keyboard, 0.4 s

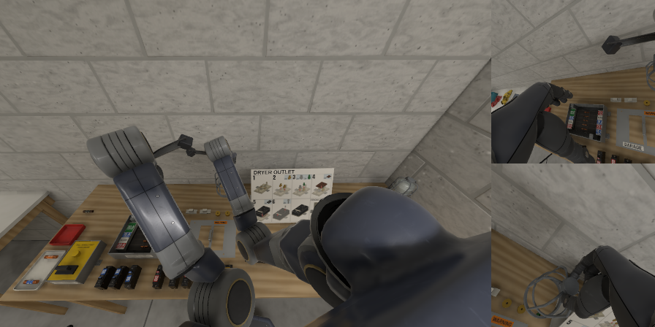R -95 510 520, 0 100 1, 6 -1 100, 14, tips 15 26 124, 16 66 125, 6 45 63, -10 43 56, -22 41 51. L -246 366 304, 0 100 0, 59 0 -81, 96, tips 15 12 123, 21 -106 124, 4 -106 125, -13 -107 122, -28 -104 102. Base. Camera 835, 0 67 74, 100 0 0

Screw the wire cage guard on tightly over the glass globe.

R> d4 s92 x14
